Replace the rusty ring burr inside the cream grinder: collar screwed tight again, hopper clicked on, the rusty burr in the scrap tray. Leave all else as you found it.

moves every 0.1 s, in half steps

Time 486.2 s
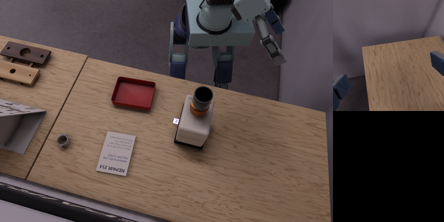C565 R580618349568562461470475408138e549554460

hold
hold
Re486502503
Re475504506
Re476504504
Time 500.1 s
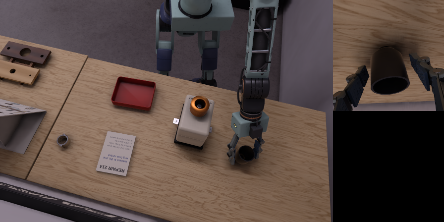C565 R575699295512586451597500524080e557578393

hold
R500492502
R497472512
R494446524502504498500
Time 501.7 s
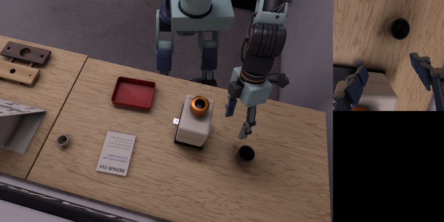C565 R559663313503596471518471406080e566566415

R470474517514584479500
R470474517514584481500e520512496
R468474519514582483500e521512494
R466474519513582485500
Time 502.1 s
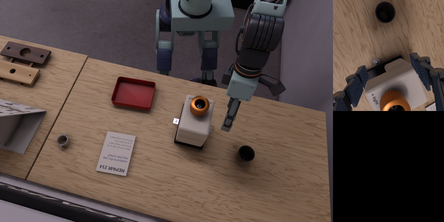C565 R552657317502598480456483412080e570567415

R464474519513586487500
R466476519513586487500
R464476519513584489500
R458476520513586491500
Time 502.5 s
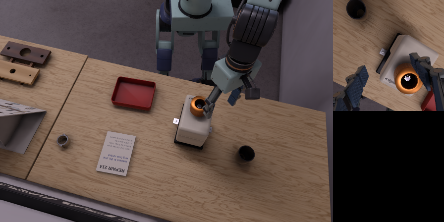C565 R544652322500599489410496456080e572570412

R458478522511584493500
R454482524511582495500
R452488523510578497500
R458500520510564497500e504520474
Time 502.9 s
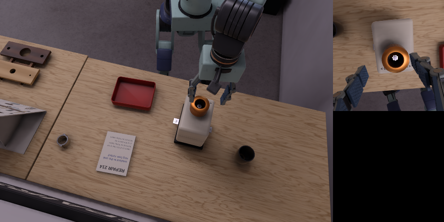C565 R534648327500600497401500514080e573573408

R472516515508544499500
R487522507504524500500
R496514502502510500500
hold
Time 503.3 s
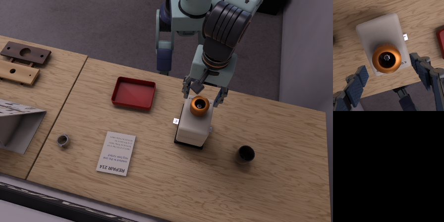C565 R531651328500600500405500530080e574576405

R500500500500500500500
hold
R502508498500502500490
R502526496500508500500
R502542496500512500500
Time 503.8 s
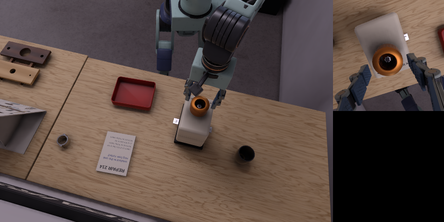C565 R532655327500600500406500534070e574577404

R502546498500510500500
R502540498500508500500
R502528498
R500516500
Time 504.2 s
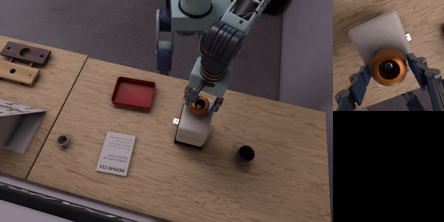C565 R532663327500600500408500539070e576580402

R500508500
hold
hold
hold
R500500500500500500474
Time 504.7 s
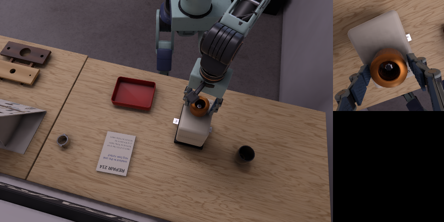C565 R532663327500600500408500538070e576580402

hold
hold
hold
R502500500
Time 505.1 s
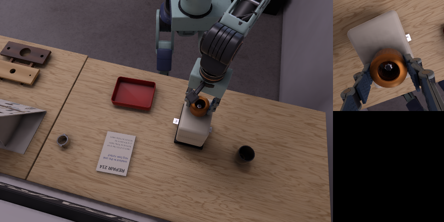C565 R532663327500600500408500539058e576580402

hold
R502500500500484500500
R502498500500442500500
R502498500500408500500
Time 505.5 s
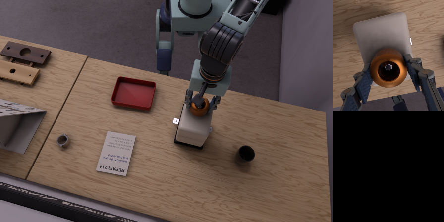C565 R532663327500600500401500512057e575578403

R502496500500394500500e473476511
R502496500500390500500
R502494500500390500500
R502494500500394500500
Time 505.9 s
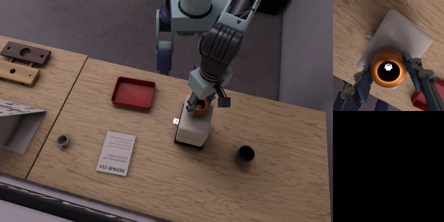C565 R532663327500600500422500437057e568573405

R502492500500394500500
R502492500500390500500
R502492500500390500500
R502492500500390498500e471484507
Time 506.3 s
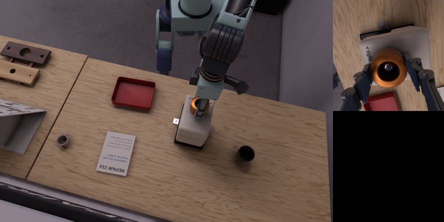C565 R532663327499600500491500400057e561569407

R502492500500392498500
R504492500500392500500
R504492500500392500500
R504492500502392500500
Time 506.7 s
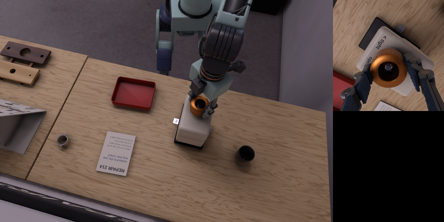C565 R532663327500600500565500424057e555566408

R504492500502392500500
R504492500500390500500
R504492498500392500500
R504492498502392500500e482496502
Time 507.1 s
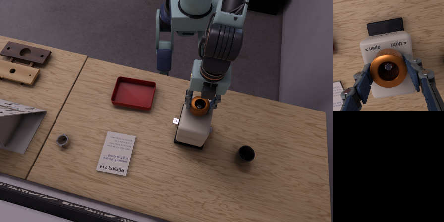C565 R532663327500600500600500495057e549564409

R504492498502390500500e484496502
R504492498500392500500e482496504
R504492498500392500500e480494504
R504492498500392500500e480494504
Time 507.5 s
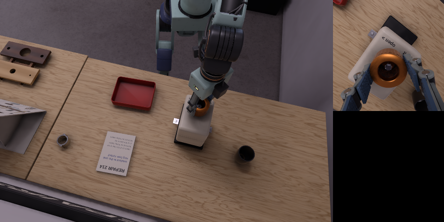C565 R532663327500600500573500568057e545563409

R504492498500392500500e480496504
R504492498500390500500e480498504
R504494498500394500500e482496502
R504494498500394500500
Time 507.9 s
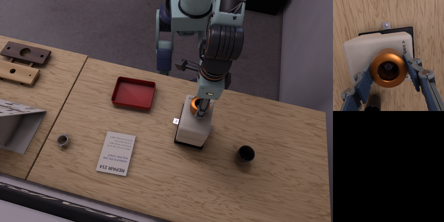C565 R532663327499600500502500600057e541563410

R504494498502392500500
R504494498502390500500
R504494498502390500500
R504494498502392500500
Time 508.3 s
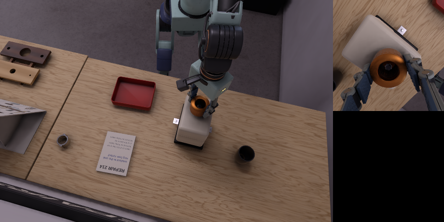C565 R532663327500600499430500571057e536562410

R504494498502392500500
R504494498502406502500
R504494498500448502500
hold
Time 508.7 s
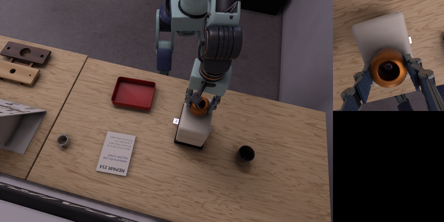C565 R532663327501600500403501526057e533562410

hold
R504498498500500502511
R504500498
R504502498
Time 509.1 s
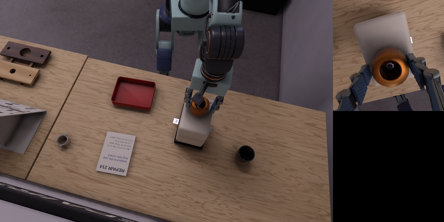C565 R532663327500600500403500526068e533562410

R500502500500508500500
R498500500500544500500e514502499
R498500500500584500500
R502500500500602500500
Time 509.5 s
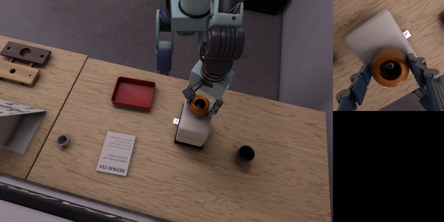C565 R532663327500600500422500563068e536563410

R498500502500606500500
R500500500500606500500
R500500500500608500500
R500500500500608500500
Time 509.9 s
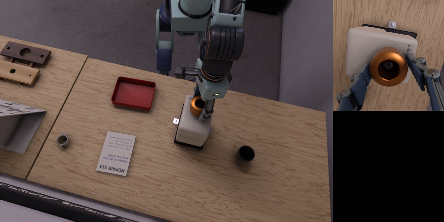C565 R532663327500600500491500600068e539563410

R498500500500606500500
R500500500498606500500e524502500
R500500500500606500500
R500500500500608500500
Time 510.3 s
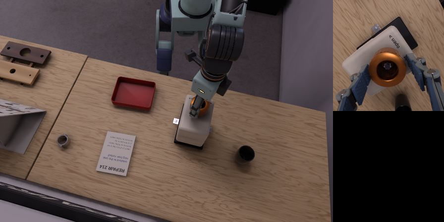C565 R532663327500600500565500576068e544563409

R500500500500608500500
R500500502500608500500
R500500500500608500500
R498500500498608500500
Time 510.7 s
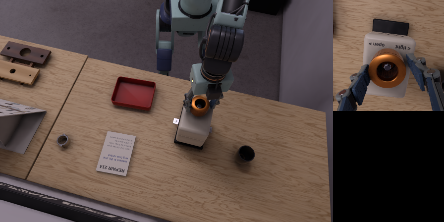C565 R532663327500600500600500505068e548564409

R500500500498604500500e528506499
R500500500500606500500
R502500498500606500500
R500500500500606500500
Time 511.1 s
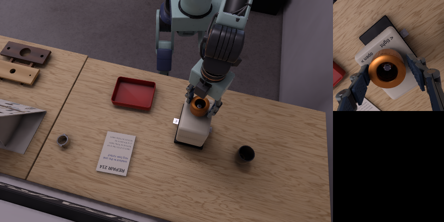C565 R532663327500600500573500432068e553566408

R500500502500604500500
R500500500498608500500
R500500500498606500500
R498500500500606500500e533514493
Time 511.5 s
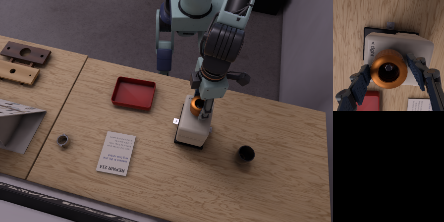C565 R532663327500600500502500400068e558567408

R498500500500608500500
R500500500500608500500
R500500500498606500500
R500502500498606500500e535522491
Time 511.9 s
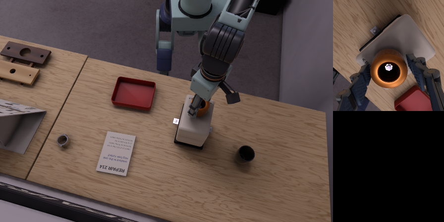C565 R532663327500600500429500430068e565571406

R500500502500606500500
R500500500500606500500
R500500500500608500500
R500500500500606500500
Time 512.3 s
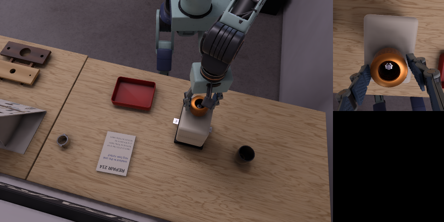C565 R532663327500600500400500502068e573576404

R500500498498598500500
R500500500498562500500
R500500500500524500500
hold
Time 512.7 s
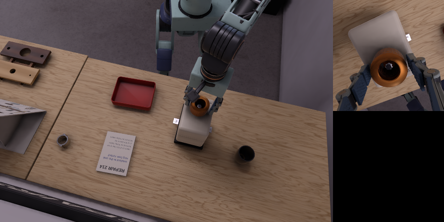C565 R532663327500600500408500539068e576580402

R500502500
R500502502500498500475
hold
hold
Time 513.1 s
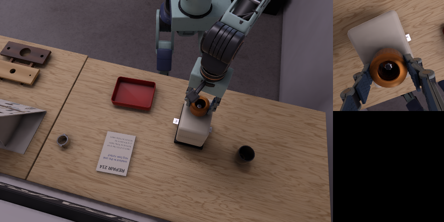C565 R532663327500600500408500539058e576580402

hold
hold
hold
R502500500500492500500e502504498
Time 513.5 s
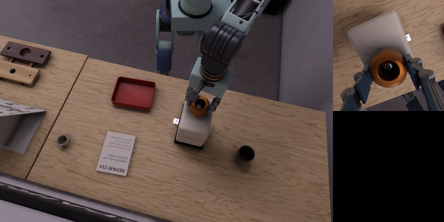C565 R532663327500600500407500538058e576580402

R502498500500456500500e492492503
R502496498500416500500
R502496498502396500500
R502494498502394500500
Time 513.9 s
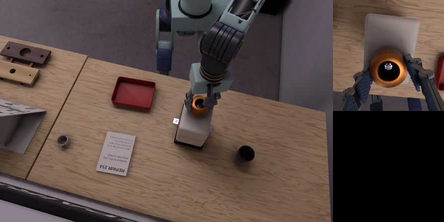C565 R532663327500600501402500478058e572576404

R502492498500392500500
R502492500498390500500e469474513
R502490498498390500500e471478511
R504490498500390500500
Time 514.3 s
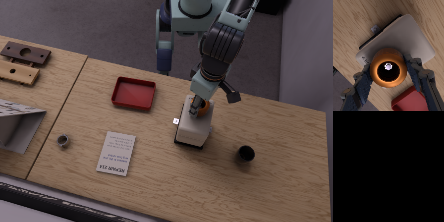C565 R532663327499600500449500414058e566571406

R504488498500392498500
R504488500500394498500
R504488500500392498500
R504490500500390498500
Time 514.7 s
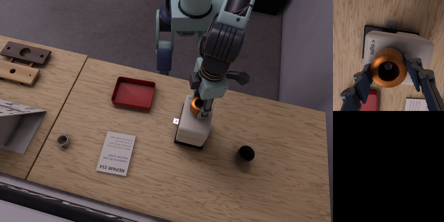C565 R532663327499600500526500403058e559567408

R504490500500392498500
R504490500502392498500
R504490500502394500500e480492502
R504490500502394500500e482494504
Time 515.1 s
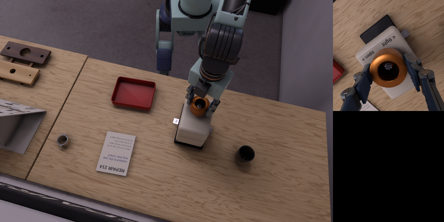C565 R532662327500600500587500451058e553565409

R504490500502392500500e478494504
R504490500502392500500e478494504
R504490500500392500500e480492504
R504490500500392500500
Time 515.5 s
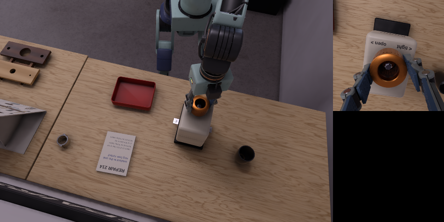C565 R532662327500600500596500528058e548564409

R504490500500392500500
R504490500500390500500
R504490500500392500500
R504490500500392500500
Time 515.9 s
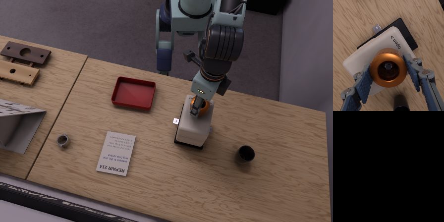C565 R532662327500600501546499589058e543563409

R504490500500392500500
R502490500500390500500
R502490500500390500500
R502490498500392500500e487498505
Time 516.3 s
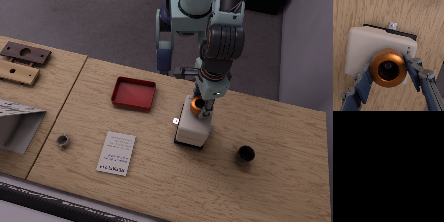C565 R532662327500600500468500595058e539562410

R502490498500392500500
R504490498500392500500
R504490498500394500500
R504490498500400500500
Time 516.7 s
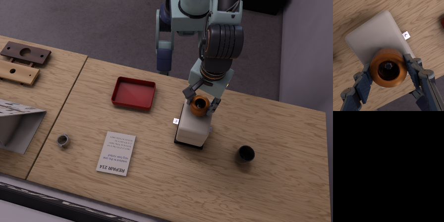C565 R532662328500600500410500544058e535562411

R504490498500436500500
hold
R504490498500496500500
hold
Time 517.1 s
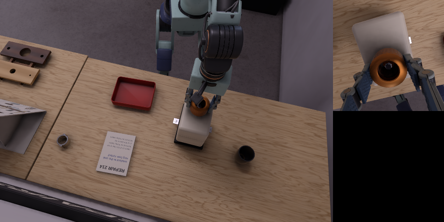C565 R532662328500600500403500525058e534562411

R504492498500500500511
R504496498
R502504498
hold
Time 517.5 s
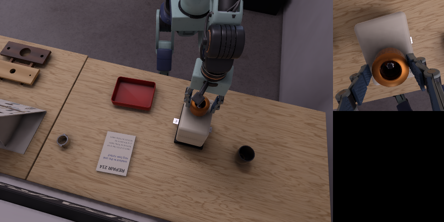C565 R532662327500600500403500525069e534562410

R500504500500508500500
R500500502500546500500
R500500500500586500500
R500500500500604500500
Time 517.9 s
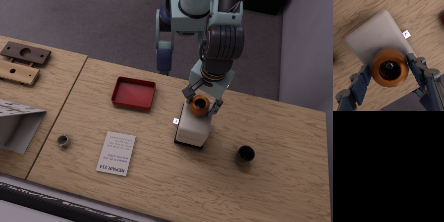C565 R532662327500600500422500563069e535562410

R500500500500606500500
R500500500500608500500e524502500
R500500500500606500500
R502500500500606500500
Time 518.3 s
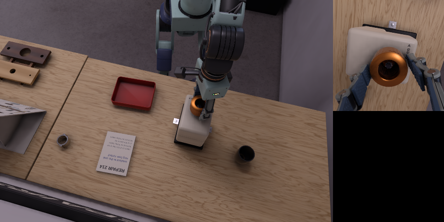C565 R532662327500600500492500600069e540563410

R498500500500606500500
R500500500500604500500
R500500500498606500500
R500500500498606500500
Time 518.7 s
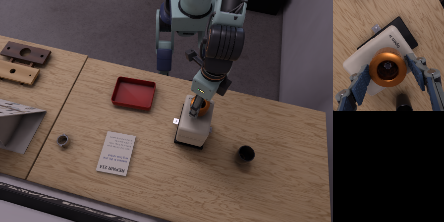C565 R532662327500600500565500576069e543563410

R500498502500606500500e526504497
R500500500500608500500
R500500500500606500500
R498500500500608498500
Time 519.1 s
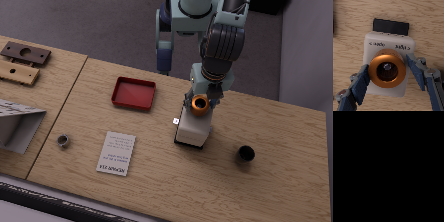C565 R532662327500600500600500504069e548564409

R500500500498606498500
R500500500500604500500
R500500500500606500500e531510495
R500500500500608500500
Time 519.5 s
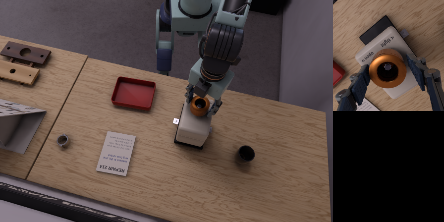C565 R532662327500600500573500432069e553565408

R500500500500608500500
R500500500500606500500
R500500500500604500500
R500500502500608500500
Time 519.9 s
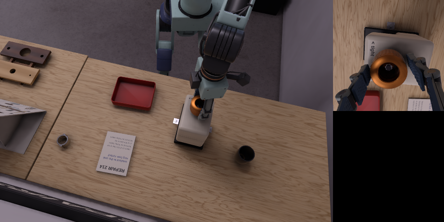C565 R532662327500600500501500400069e559568407

R500500500498608500500e533516493
R500502500500606500500
R500500500500606500500
R498500500500606500500
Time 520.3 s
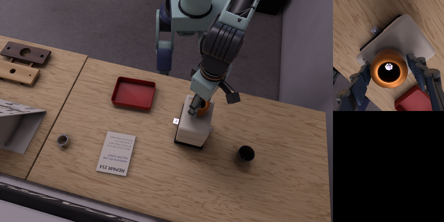C565 R532662327500600500430500429069e566571406

R500500500500606500500
R500500500500608500500
R500500500498606500500e537528489
R500500500498606500500
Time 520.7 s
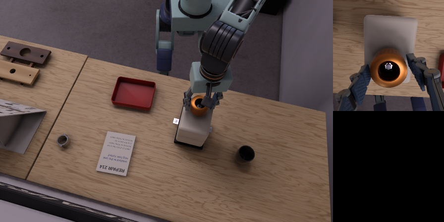C565 R532662327500600500400500502069e573576404

R502500500500598500500
R500500500500562500500
R500500500500522500500
hold
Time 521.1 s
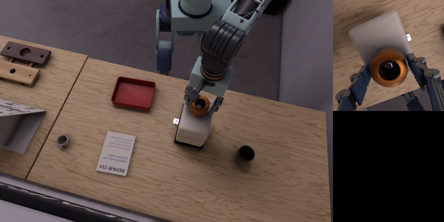C565 R532662327500600500408500538069e577580402

hold
R500500500500500500475
hold
hold
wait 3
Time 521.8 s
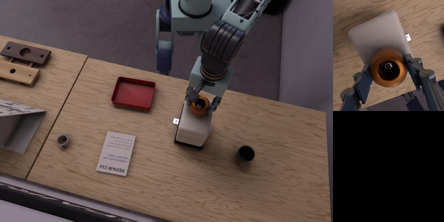C565 R532662327500600500408500539059e577580402

hold
hold
R500502498500492500500
R500500498500456500500
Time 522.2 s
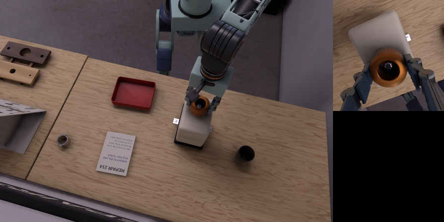C565 R532662327500600500407500537058e577580402

R502498498502416500500
R502498498502396500500
R502496498500392500500
R502494498500392500500e471476513
